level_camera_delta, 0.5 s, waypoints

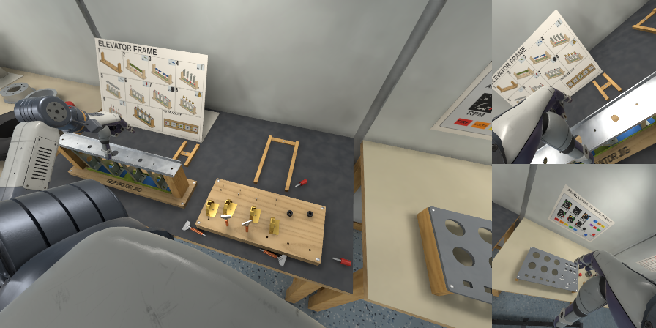R 580 143 -54, 0 100 0, 56 0 83, 96, tips 15 -12 123, 21 106 124, 4 106 125, -13 107 122, -28 104 102. L -399 500 479, 0 100 1, -31 1 -95, 71, tips 15 13 123, 15 -104 124, 6 -44 74, -10 -41 66, -21 -39 60. Base. Camera 699, 0 79 62, 100 0 0

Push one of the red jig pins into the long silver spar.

R500500499 L500500500500500500501t500500500i500498499m500500500r500500500l500500500 B499502380
